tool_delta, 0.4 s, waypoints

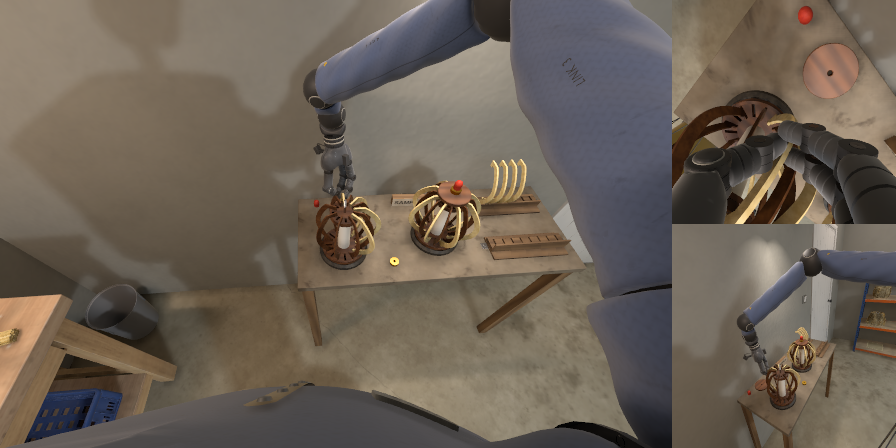R 11 692 650, 9 97 -21, 68 9 73, 0, tips 0 -8 176, 15 3 176, -15 10 178. Base. Head 8 53. Camera 869, 0 80 60, 100 0 0

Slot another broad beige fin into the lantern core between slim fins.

R500500500500500500504t500494500i500506500m500504500 B500500500
